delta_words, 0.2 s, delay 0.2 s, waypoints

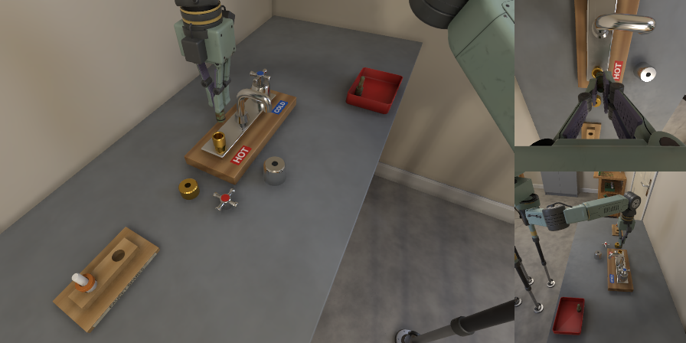R -92 323 463, 0 100 0, 91 0 -42, 8. Base. Camera 1243, -3 77 64, 100 3 0

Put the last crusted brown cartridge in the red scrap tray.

R right 85 up 22 away 40 ccw 14 close 8 B500500500
